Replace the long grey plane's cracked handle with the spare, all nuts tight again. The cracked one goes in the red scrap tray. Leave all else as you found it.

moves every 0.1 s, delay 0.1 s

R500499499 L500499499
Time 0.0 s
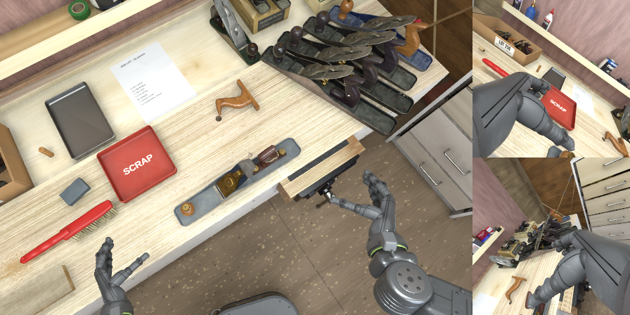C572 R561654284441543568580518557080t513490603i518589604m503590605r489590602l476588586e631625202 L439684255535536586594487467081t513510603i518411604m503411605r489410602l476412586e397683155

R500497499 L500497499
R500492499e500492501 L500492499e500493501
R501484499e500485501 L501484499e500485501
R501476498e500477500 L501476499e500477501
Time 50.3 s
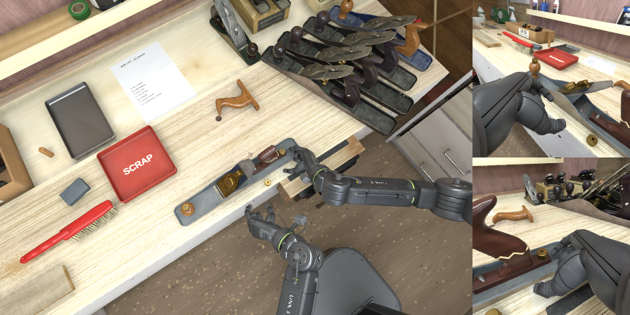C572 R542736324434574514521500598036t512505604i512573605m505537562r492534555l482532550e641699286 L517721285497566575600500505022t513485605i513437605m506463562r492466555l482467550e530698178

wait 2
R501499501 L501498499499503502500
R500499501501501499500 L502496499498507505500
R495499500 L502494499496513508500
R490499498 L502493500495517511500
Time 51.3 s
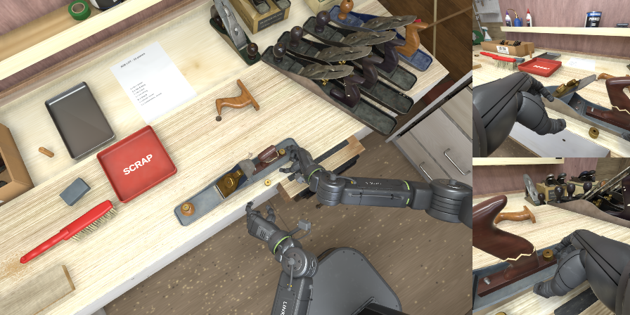C572 R539736325435575515522500598038t512505604i511576605m505537562r492534555l482532550e637698285 L518718285504573569596516478022t513485605i513437605m506463562r492466555l482467550e524692175

R489500504i502496501 L501491499495521512500e481476493
R489499507i503494501 L501492499495521512500
R501499509 L501492499494521512500
R515498508i501495500e514500509 L502491499494521513500
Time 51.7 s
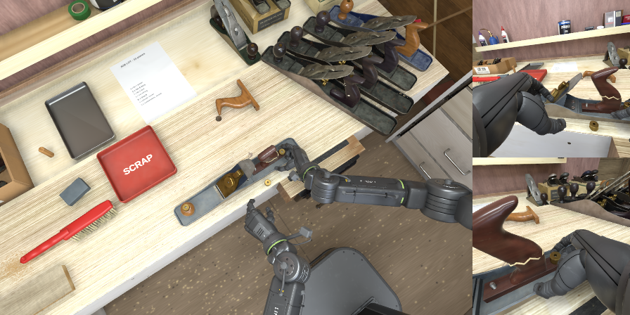C572 R535736327435575515522500598037t513505604i513574605m505537562r492534555l482532550e634697285 L518715284509578562585527454022t513485605i513437605m506463562r492466555l482467550e518685173

R523498499i499500500e522505507 L503490500494520513500
R521499490e520507503 L505491501494520513500
R509500487i499502500 L504491500494520513500
R496500490 L502491499494521513500
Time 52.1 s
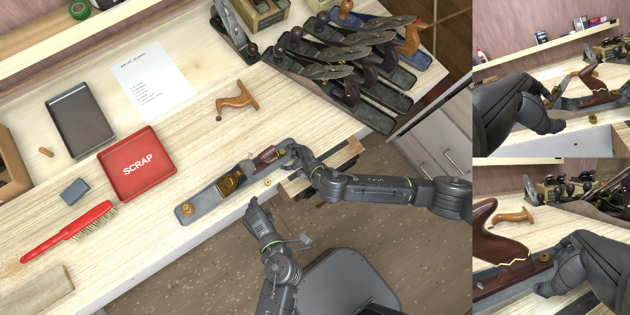C572 R541736326435575515522500598036t513506604i513572606m505537562r492534555l482532550e639698287 L519713284510584554566535434022t513485605i513437605m506463562r492466555l482467550e514678172

R490500495 L501491499494521512500
R490499500 L501492500494521512500
R491499501 L503492501495520512500
R491499501 L503492501495520513500
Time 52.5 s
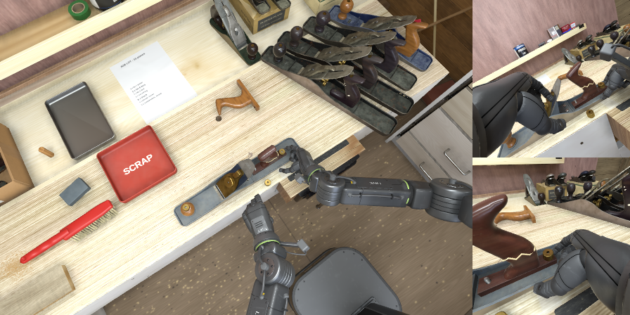C572 R539736325435575515522500598038t513506604i511577605m505537562r492534555l482532550e637698286 L519711284509589545543537418022t513485605i513437605m506463562r492466555l482467550e510670172

R490499504i502495500 L503493500496519514500
R490499507i502493501 L502495500498518516500
R501499509i502492501 L501497500501517517500
R514499508 L502499501504516518500
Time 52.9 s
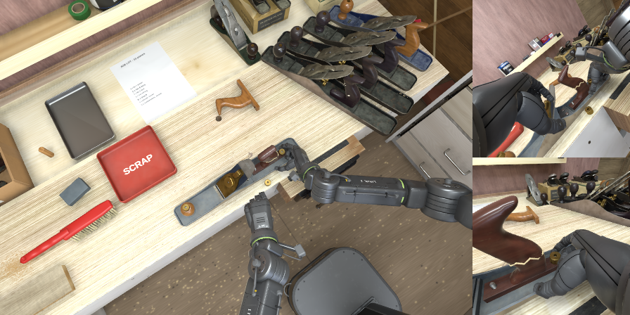C572 R535736327435575515522500598037t513505604i513574605m505537562r492534555l482532550e634697285 L519709284503592540517539410022t513485605i513437605m506463562r492466555l482467550e507663173

R519499497i500499500 L503500501505515519500
R514499487i500502500 L504501502506514520500
R504499486 L503501502506514520500
R496499492i499502500 L501502501506514519500
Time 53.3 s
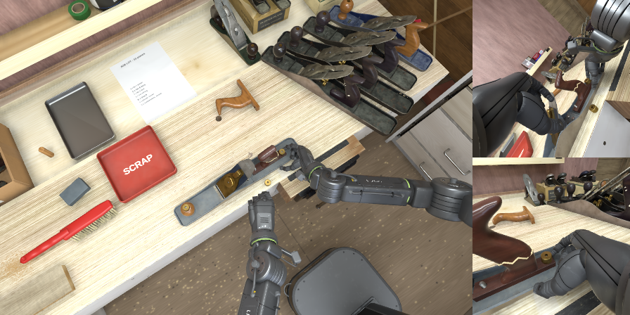C572 R540736327435575515522500598036t513506604i513572606m505537562r492534555l482532550e638698286 L519709285492589545494544411022t513485605i513437605m506463562r492466555l482467550e507662173

R493500497 L500502501506514519500
R493500499i500497500e491495501 L500502501506514519500
R493499499i501495500 L501502501506514519500
R493499499i502493500 L501502501506515519500
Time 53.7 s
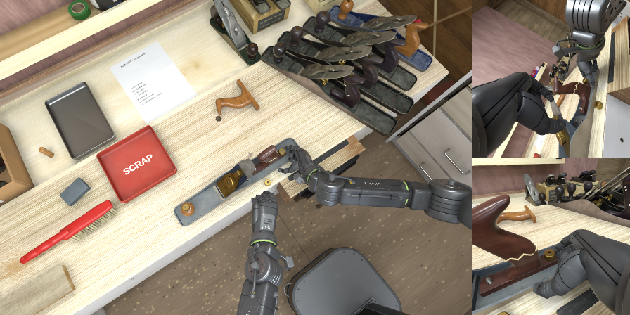C572 R538736325435575515522500597039t513505604i511579605m505537562r492534555l482532550e637698285 L519709286479581554467546418022t513485605i513437605m506463562r492466555l482467550e507663173

R493499497i503491501 L501503501506515519500
R491499496i503490501 L501503501506514520500
R488499497i503488501 L501502501506514520500
R487499501i502486501 L501502500506514520500
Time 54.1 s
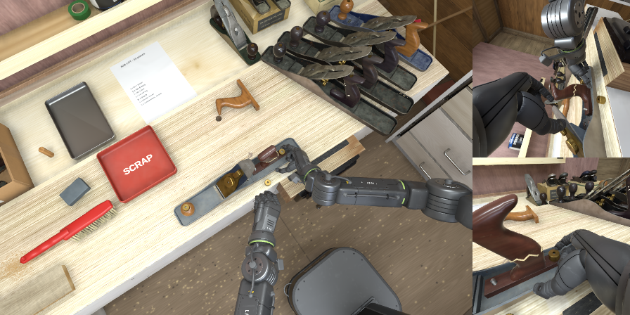C572 R536736325435575515522500597040t513505604i513580604m505537562r492534555l482532550e634697285 L519710287471572564443541429022t513485605i513437605m506463562r492466555l482467550e507663173

R494498508i501485501 L500502500506514519500
R505498514i500487501 L500502500505514518500
R518499513 L501501501505512516500
R526499508i499501500 L502501502503509513500
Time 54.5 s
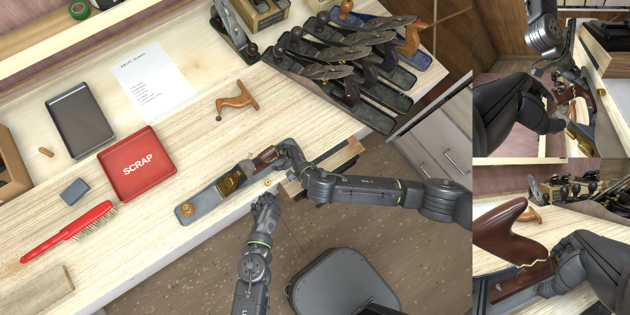C572 R534736328435575515522500598033t513505604i514565605m505537562r492534555l482532550e631696285 L518711288468560573424530442022t513485605i513437605m506463562r492466555l482467550e507664174

R526500496i499506500 L502501501502506508500
R521499486i499507500e520508501
R508499484e508504499
R497499487
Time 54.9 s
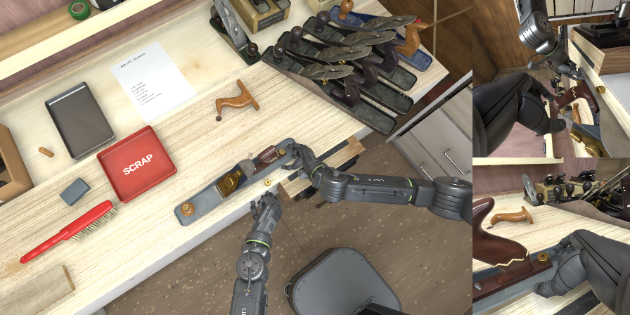C572 R542736326435575515522500598036t513506604i513571606m505537562r492534555l482532550e640698286 L518711288468555577418524448022t513485605i513437605m506463562r492466555l482467550e507664174

R491500494
R490500499
R491499501
R492499501i501498500
